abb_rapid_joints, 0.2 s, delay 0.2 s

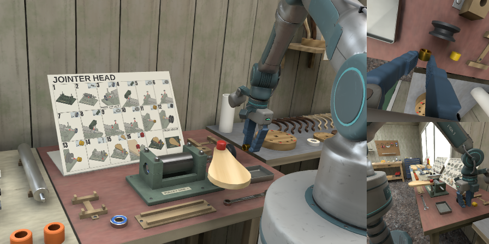R joints 29 58 82 6 35 59, 618 -310 853, 11 1 -99, 99 -4 11, 22. Torso joints 257. Base. Camera -233 518 1283, 80 -52 -30, -53 -85 8
MoveAbsJ [29.0,58.2,81.5,5.6,35.0,58.8], vmax, fine, tool0;
g_MoveTo 22.3;
Set_torso [256.5];
Set_base [0.0,0.0,0.0];

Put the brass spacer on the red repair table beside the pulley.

MoveAbsJ [28.9,62.4,80.2,5.7,32.0,58.6], vmax, fine, tool0;
g_MoveTo 32.4;
Set_base [0.1,0.2,0.0];
